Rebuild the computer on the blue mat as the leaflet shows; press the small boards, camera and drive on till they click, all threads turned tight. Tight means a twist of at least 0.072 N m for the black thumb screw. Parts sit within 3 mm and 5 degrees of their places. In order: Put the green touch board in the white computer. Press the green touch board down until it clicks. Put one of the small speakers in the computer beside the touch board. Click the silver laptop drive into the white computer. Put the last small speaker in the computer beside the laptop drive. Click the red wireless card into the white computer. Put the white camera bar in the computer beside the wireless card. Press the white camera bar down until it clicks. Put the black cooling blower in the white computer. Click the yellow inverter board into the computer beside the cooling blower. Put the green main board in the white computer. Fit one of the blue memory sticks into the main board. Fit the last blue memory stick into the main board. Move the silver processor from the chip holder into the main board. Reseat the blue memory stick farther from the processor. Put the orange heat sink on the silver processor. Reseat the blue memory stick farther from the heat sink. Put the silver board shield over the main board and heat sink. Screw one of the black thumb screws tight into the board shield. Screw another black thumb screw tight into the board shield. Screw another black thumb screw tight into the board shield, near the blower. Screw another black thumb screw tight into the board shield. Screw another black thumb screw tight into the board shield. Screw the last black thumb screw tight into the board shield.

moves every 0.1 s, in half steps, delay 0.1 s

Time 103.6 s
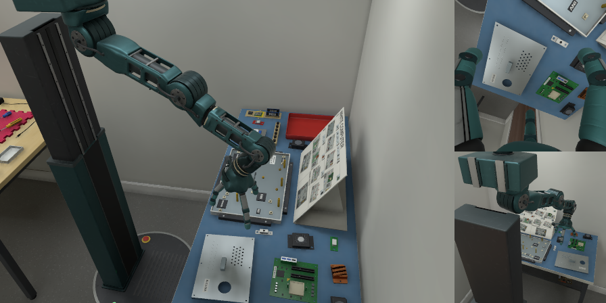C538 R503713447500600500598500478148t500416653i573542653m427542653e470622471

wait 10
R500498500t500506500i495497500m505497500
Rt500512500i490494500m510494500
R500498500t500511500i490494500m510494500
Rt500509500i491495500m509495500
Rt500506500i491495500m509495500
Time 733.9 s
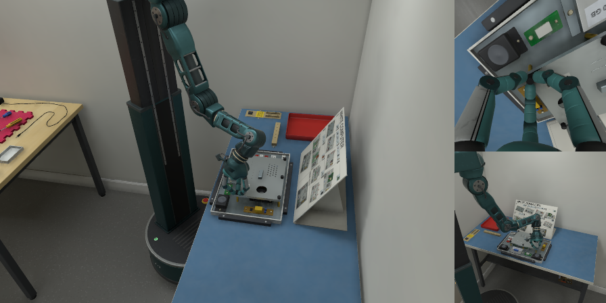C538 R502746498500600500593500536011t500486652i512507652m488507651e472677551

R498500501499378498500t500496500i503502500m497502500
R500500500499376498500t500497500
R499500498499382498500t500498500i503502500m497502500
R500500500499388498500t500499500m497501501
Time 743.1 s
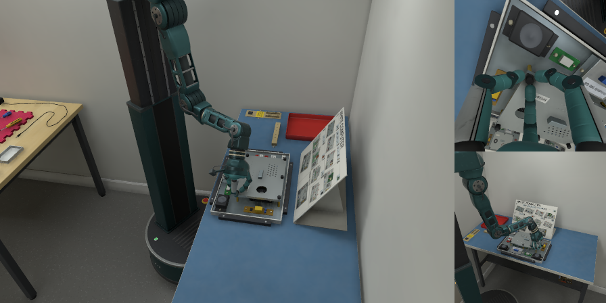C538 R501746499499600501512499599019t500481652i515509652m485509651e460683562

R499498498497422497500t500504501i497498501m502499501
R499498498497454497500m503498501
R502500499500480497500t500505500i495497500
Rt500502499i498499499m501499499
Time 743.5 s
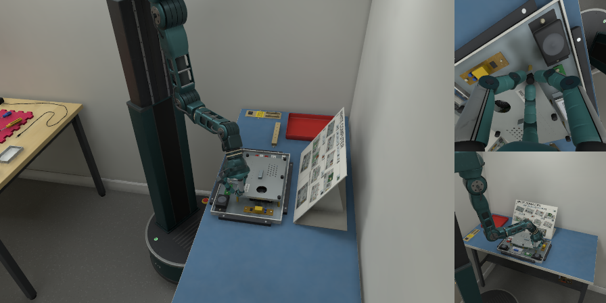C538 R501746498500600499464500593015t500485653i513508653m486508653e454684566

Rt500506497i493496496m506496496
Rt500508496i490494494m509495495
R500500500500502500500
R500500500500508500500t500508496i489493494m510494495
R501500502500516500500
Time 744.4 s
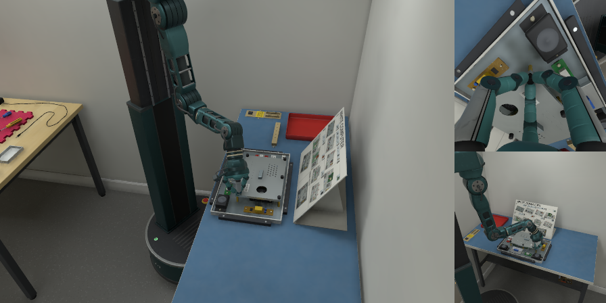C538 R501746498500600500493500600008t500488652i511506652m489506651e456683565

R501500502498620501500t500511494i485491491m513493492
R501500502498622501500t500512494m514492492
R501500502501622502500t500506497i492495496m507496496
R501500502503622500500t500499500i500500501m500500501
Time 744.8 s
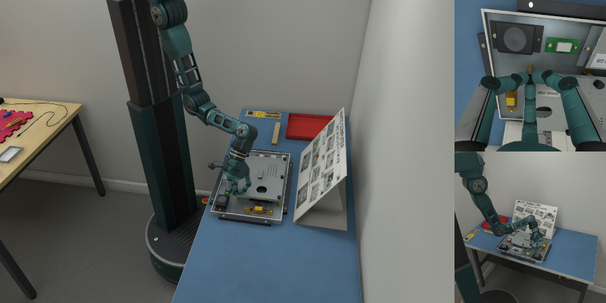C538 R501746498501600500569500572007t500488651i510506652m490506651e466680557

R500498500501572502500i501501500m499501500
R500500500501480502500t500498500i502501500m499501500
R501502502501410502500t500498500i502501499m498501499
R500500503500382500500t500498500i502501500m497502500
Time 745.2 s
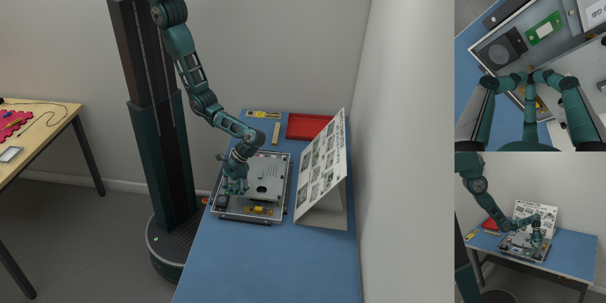C538 R501746498500600500593500537011t500486652i512507652m488507652e471677551

R498500501500378500500t500495500i505503500m496502500
R498500501500378500500t500495500m496502501
R499500498499382498500
R499500498499388498500m498501501
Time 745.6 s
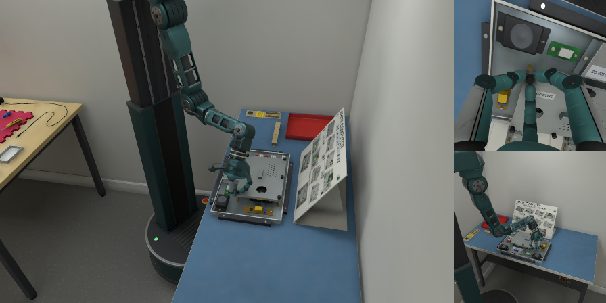C538 R501746499499600501534499594020t500481652i516509652m485509651e461682561

R499500498499402498500t500504501i497498501m502499501
R500500500499434498500m503498501
R500500500499468498500t500505500m504498500
R500500500499498498500t500505500i495497500m504498500
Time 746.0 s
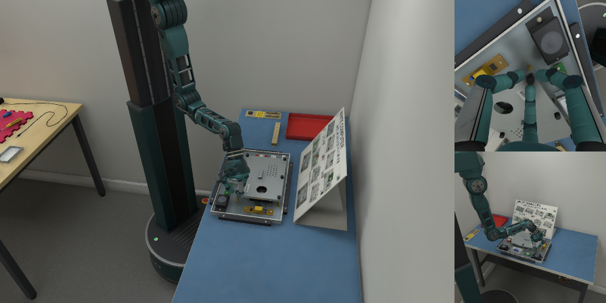C538 R501746498499600500469499595019t500483653i516509653m485509653e455684566

R500502500502524499500t500504498i495497498m505497498
R500502500502560499500t500508496i490494494m510494495
R498500501500590500500t500511494i486492491m514492492
R500500500498608501500t500512495i486492492m514492492
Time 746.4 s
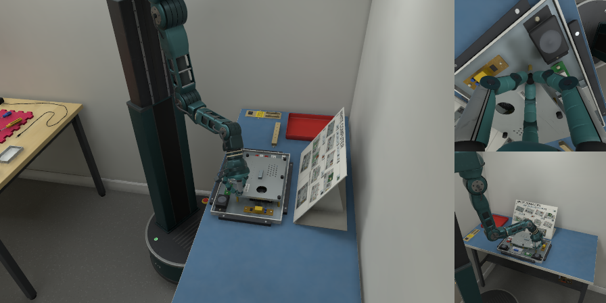C538 R501746498500600501483499599009t500487652i511507652m489506652e456683565

R500500500500616503500t500512494i486492492m514492491
R500498500500622500500t500512494
R500498500500622500500t500510495i489493493m512493493
R500498500501622502500t500504499i496497498m505497498
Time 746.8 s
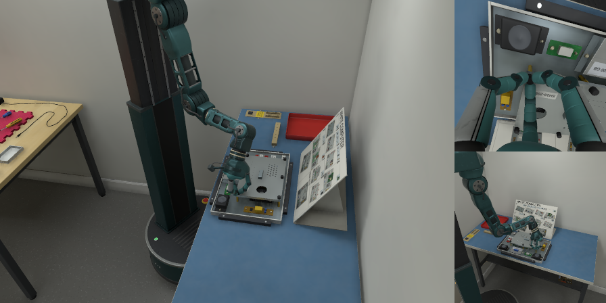C538 R501746498500600500559500581007t500488652i510506651m490506651e464681558

R500498500501612502500t500499500i501500500m499500500
R500498500501536502500t500499500i501501500
R500500500500446500500t500498500i501501500m498501500
R501500502500390500500t500498500i502501500m498501500
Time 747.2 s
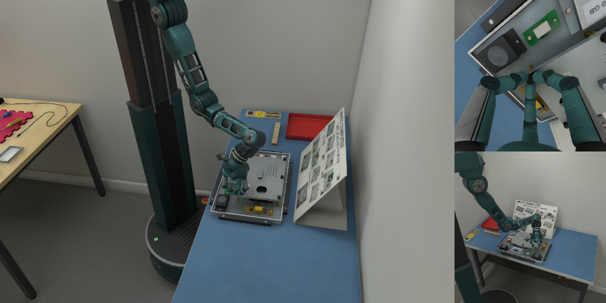C538 R501746498500600500596500528011t500486652i512507652m488507652e472677549

R500500503500378500500t500495500i504502500m495503500
R498500501500378500500t500494499i505503500m495503500
R499500498499378498500t500496500
R500500497499384498500
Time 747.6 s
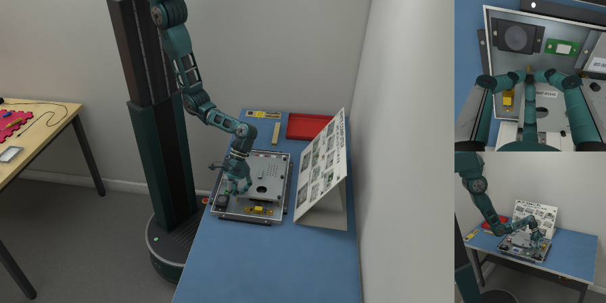C538 R501746499499600501546499589019t500481652i515509652m485509652e463682559

R500500500499390498500m499501501
R499498498497414497500t500505500i497498501m503498501
R499498498497448497500
R502500499499482498500t500505500i496498500m504498500
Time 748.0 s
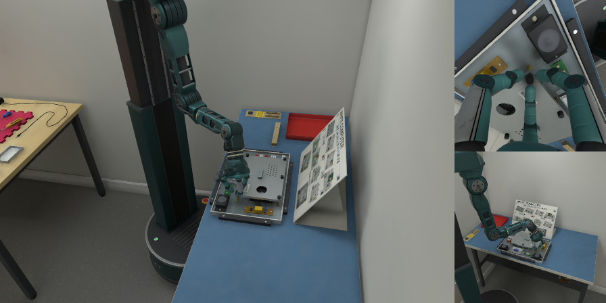C538 R501746498499600501474499596022t500481652i517510652m483510652e455684566

R500502500500504500500t500504500i495497500m504497500
R500502500500538500500t500503499i496497498m504498498
R498500501500574500500t500507497i491495495m509495495
R501500502500600500500t500511494i486492491m514492491
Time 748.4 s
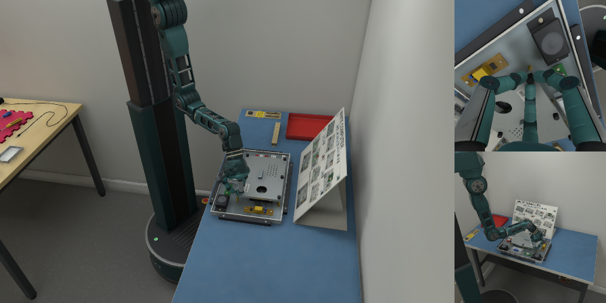C538 R501746498499600500475499597011t500486652i512507653m488507652e455684566

R502500499500612500500t500513493i485492491m515491491
R502500499500618500500
R502498499500622500500t500512494i487492492m514492492
R502498499500622500500t500507497i492495496m508495496
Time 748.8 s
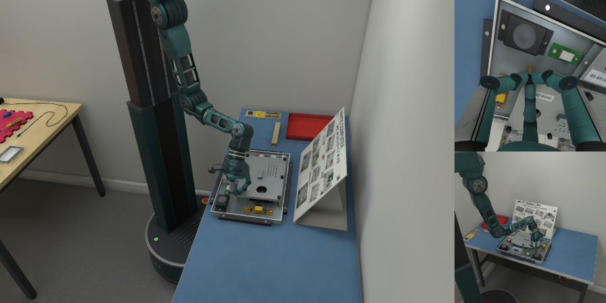C538 R501746498500600501548499588008t500487651i510506651m490506651e463682560

R502498499501622502500t500501499i499499499m501499499
R500498500501586502500t500499500i501500500m499500500
R500498500501498502500t500499500i501501500m499501500
R500500500500420500500t500498500i501501500m498501500
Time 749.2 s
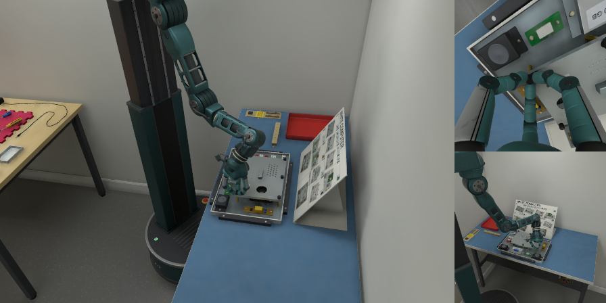C538 R501746498500600500596500528010t500486652i512507652m489507651e472677550

R498500501500384500500t500497500i502501500m498501500
R498500501500378500500t500496499i503502499m497502499
R500500500500378500500t500498500m497501500
R500500500499380498500t500498500i503502500m497502500
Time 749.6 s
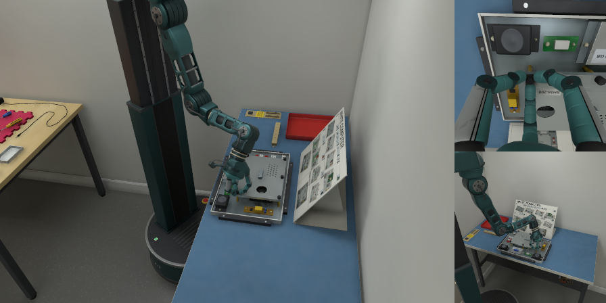C538 R501746498500600501557500582015t500483652i514508651m487508651e465681558

R500500500500386497500t500498501i502501501m497502501
R500500500500396497500t500501501i501500502m500500502
R502498499497428497500t500503501i498499501m502499501
R499498498497460497500t500504501i497498501m503498501
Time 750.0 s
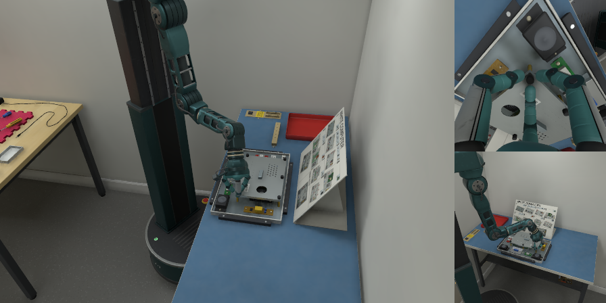C538 R501746498499600501481499598021t500481652i516509652m484509652e456683565

R500500500499484498500t500505500i496498500m504497500
Rt500502500i498499500m502499500
Rt500505498i495497497m506497497
Rt500509496i489494494m511494494
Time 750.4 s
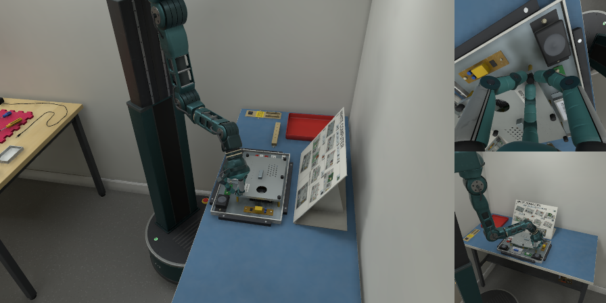C538 R501746498500600500463500593013t500486653i513508653m488507653e454684566

Rt500513493i484491490m516491490
Ri485491491
R500500500500504500500t500512494
R498498501500512500500
R498498501501536502500
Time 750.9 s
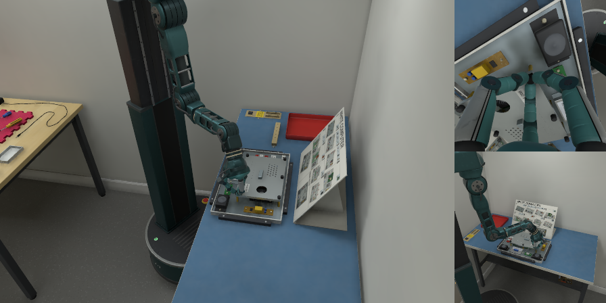C538 R501746498500600500465500594007t500488652i511506651m490506651e454684566

R498500501501570502500i486492492
R500500503500598500500
R500500503500612500500
R500500503500618500500
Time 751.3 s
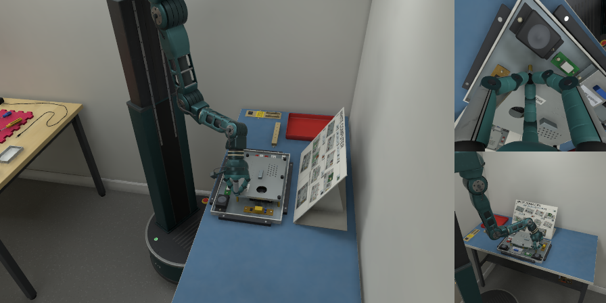C538 R501746498500600500517500599007t500488652i511506651m490506651e458683564

R501500502501622502500
R501500502501622502500t500508496i491495495m509495495
R501500502501622502500t500502499i498499499m502499499
R501498502501594502500t500499500i501500500m499500500
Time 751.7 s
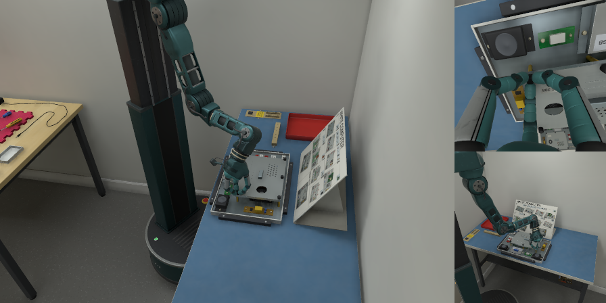C538 R501746498500600500585500552008t500488652i511506651m490506651e468679555

R501498502501508502500t500499500i501501500m499501500
R501500502502426499500t500498500i502501500m499501500
R500500503502384499500t500498500m498501500
R498500501500378500500t500495499i504503500m495503500
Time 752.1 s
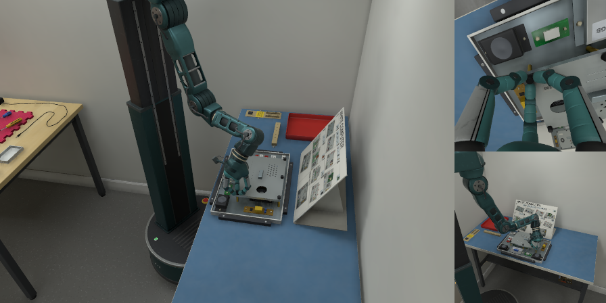C538 R502746498500600501582499558013t500485653i513507652m488507652e470678553

R500500500499378498500t500494499
R499500498499380498500t500496500i504502501m496502501
R499500498499386498500
R499500498499394498500t500501501i500500501m500500501
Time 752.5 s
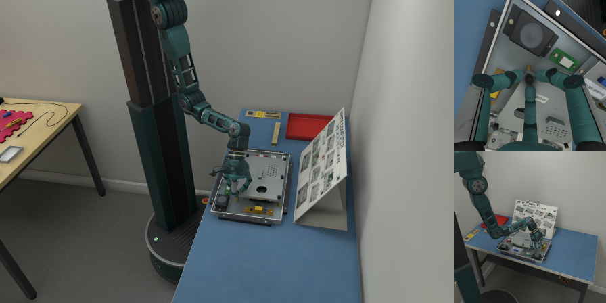C538 R501746499499600501511499599023t500479652i517510652m484509652e459683562

R500500497497424497500t500504500i496498500m503498500
R502500499497460497500t500505500
R500500500499490498500t500505500i495497500m504498500
R500500500500512500500t500505500i496498500m504498500
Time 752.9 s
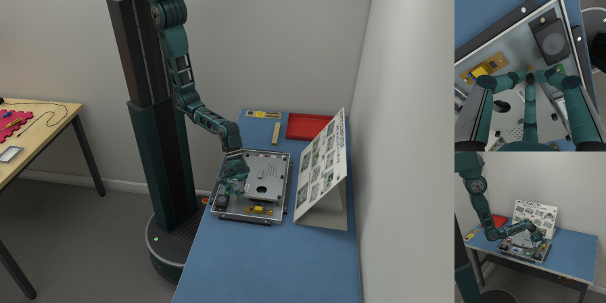C538 R501746498500600500465500594016t500484652i514508652m486508652e454684566

R500500500500548500500t500502499i496498499m503498499
R501500502500582500500t500507497i491495495m509495496
R501500502500604500500t500511494i486492491m513492492
R502500499500616500500t500513494i485491491m515491491
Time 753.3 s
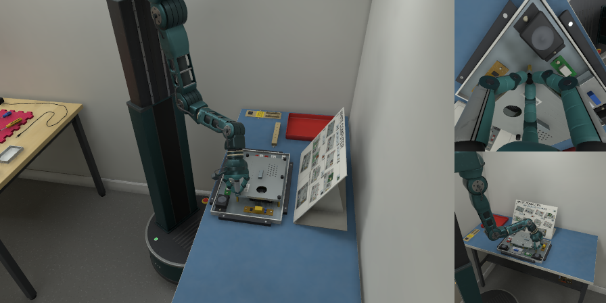C538 R501746499500600500505500600009t500486652i510506652m489506652e456683565

R502500499500620500500m514492492
R502498499500622500500i487492492m513492492
R500498500501622502500t500505498i494496497m506496497
R500498500501622502500t500499500i501500500m499500500
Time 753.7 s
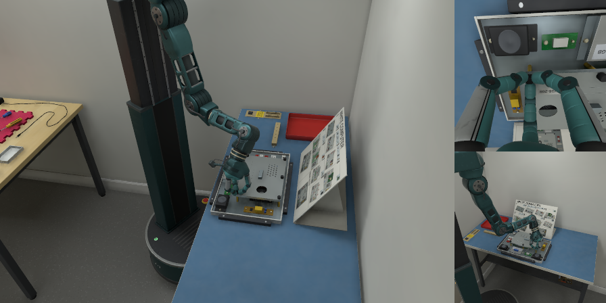C538 R501746498501600500578500563008t500487652i510506651m490506651e466680557

R500498500501562502500t500499500
R500500500501470502500t500498500i501501500m499501500
R500500500500402500500t500498499i501501499m498501499
R498500501500380500500t500497500i503502500m497502500
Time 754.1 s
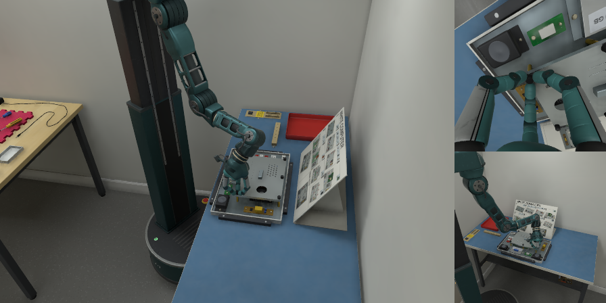C538 R502746498500600501589500547012t500485652i512507652m488507652e472677551

R498500501500376500500t500496500i504502500m496502500
R500500500499378498500t500497500
R499500498499382498500t500498500i503502500m497502500
R499500498499388498500i502501501m498501501
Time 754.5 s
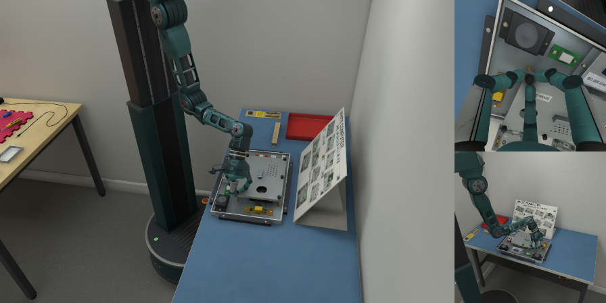C538 R501746499499600501523499597020t500481652i515509652m485509651e461682561

R499498498499406498500t500504501i497498501m502499501
R500498500497438497500i497498501
R502500499497472497500t500505500i496498500m503498500
R500500500500498497500t500504500i496498500m504498500
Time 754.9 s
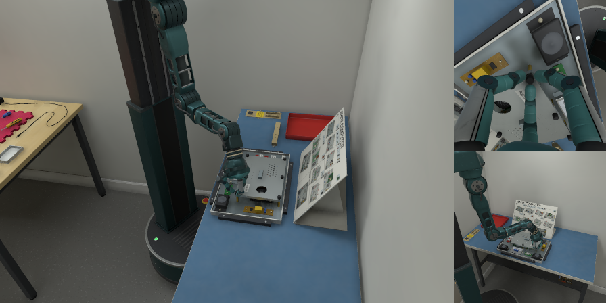C538 R501746498499600500467500594016t500484653i514508653m486508652e455684566

R500500500502526499500t500504498i495497497m504497498
R500500500500562500500t500508496i490494494m509495495
R501502502501592502500t500512493i485491490m514492491
R501500502500610500500t500512494
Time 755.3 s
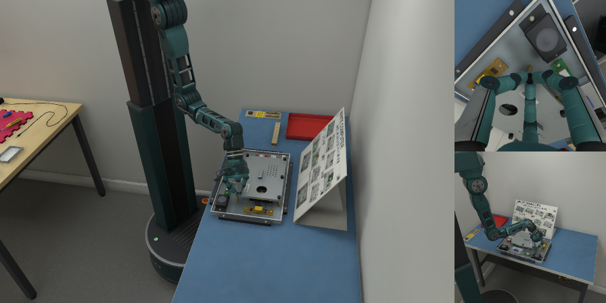C538 R501746498500600500493500600009t500487652i511506651m489506651e455684566

R500498500500618500500i486492492
R500498500498622501500
R500498500501622502500t500509496i490494495m510494495
R500498500501622502500t500503498i497498498m503498498
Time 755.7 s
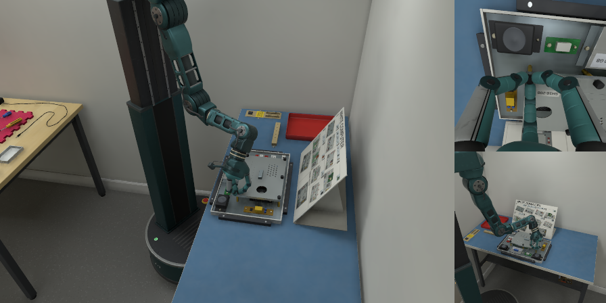C538 R501746498500600500569500572008t500487652i510506651m490506651e465681558

R500498500501606502500t500499500i501500500m499500500
R500498500501526502500t500499500i501501500
R500500500500440500500t500498500i502501500m499501500
R501500502500390500500t500498500m498501500
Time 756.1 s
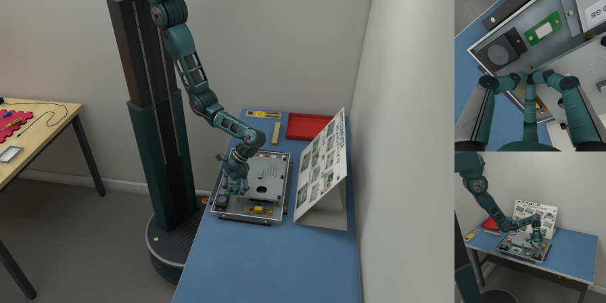C538 R501746498500600500593500536011t500486652i512507652m488507651e472677550

R500500503500378500500t500496500i503502500m497502500
R498500501500376500500
R499500498499380498500
R499500498499386498500t500499500i502501500m498501500
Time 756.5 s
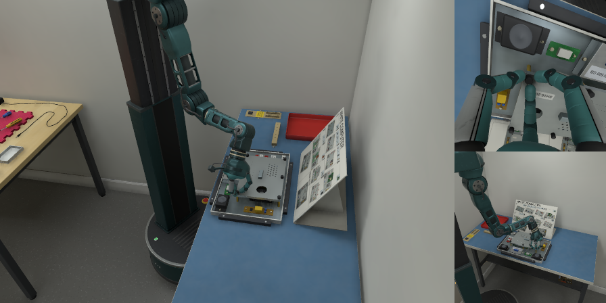C538 R501746499499600501534499594018t500482652i514508652m486508651e463682560

R499500498499392498500i501500501m499501501
R499498498497416497500t500504500i497498501m502499501
R500498497497450497500
R502500499499478498500i496498500m503498500
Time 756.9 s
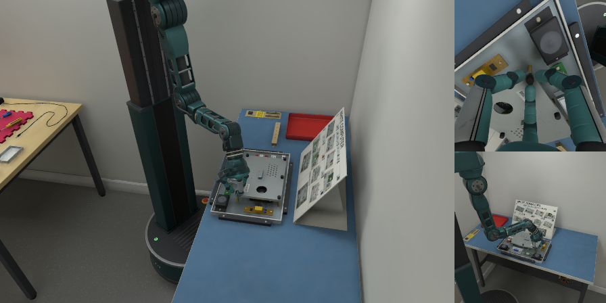C538 R501746498500600500469500595017t500483652i514508653m485509652e455684566

Rt500499500i499499499m501500500
R500500500t500503499i494497497m505497498
Rt500508496i489493493m510494494
Rt500513494i483490490m515491491
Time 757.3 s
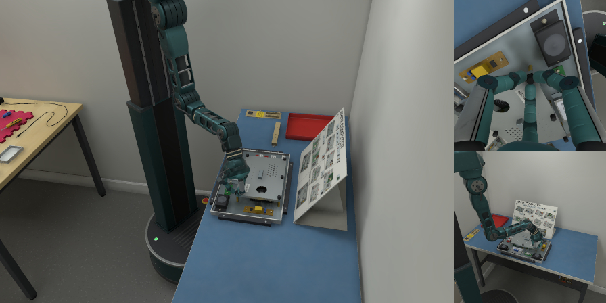C538 R501746498500600500464500593011t500486652i512507652m488507652e454684566

Rt500508496i487493493m511494494
R500498500500506500500t500511495i484491490m515492491
R501498502500514500500t500511494i483490489m515491490
R501500502500542500500
